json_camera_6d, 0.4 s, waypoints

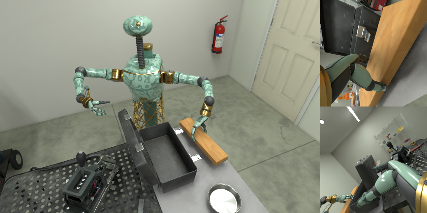R -301 2 1102, 100 2 -3, -3 58 -81, 81, tips 13 -10 103, 18 89 104, 3 90 105. L 231 165 1124, 28 93 23, 88 -34 32, 73, tips 15 -5 105, 17 -91 101, 3 -90 105. Camera 905, -4 -78 -63
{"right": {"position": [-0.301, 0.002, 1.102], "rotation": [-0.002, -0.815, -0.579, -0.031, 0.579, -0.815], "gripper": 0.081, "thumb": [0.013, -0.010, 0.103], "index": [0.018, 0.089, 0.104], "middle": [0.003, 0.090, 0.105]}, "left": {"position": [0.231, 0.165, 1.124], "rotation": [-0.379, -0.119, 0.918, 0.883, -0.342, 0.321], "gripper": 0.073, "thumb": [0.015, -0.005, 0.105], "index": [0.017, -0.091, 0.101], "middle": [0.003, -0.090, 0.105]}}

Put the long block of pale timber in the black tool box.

{"right": {"position": [-0.301, 0.002, 1.103], "rotation": [-0.002, -0.816, -0.578, -0.032, 0.578, -0.815], "gripper": 0.081, "thumb": [0.013, -0.010, 0.103], "index": [0.018, 0.089, 0.104], "middle": [0.003, 0.090, 0.105]}, "left": {"position": [0.209, 0.115, 1.065], "rotation": [-0.352, -0.127, 0.927, 0.899, -0.320, 0.298], "gripper": 0.058, "thumb": [0.015, -0.047, 0.094], "index": [0.017, -0.072, 0.105], "middle": [0.003, -0.072, 0.106]}}
